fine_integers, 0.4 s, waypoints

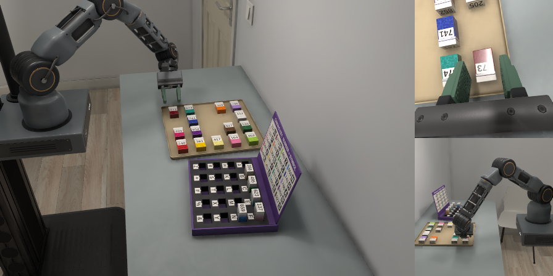R 488 134 64, 1 -73 -69, -100 -1 0, 43. Base. Camera 383 -1138 804, 15 79 -59, 98 -18 2
48786,13424,6417,17491,-17333,7538,4333,0,0,0

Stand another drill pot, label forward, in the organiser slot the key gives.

49048,13509,3720,17647,-17094,7618,4333,2,0,1
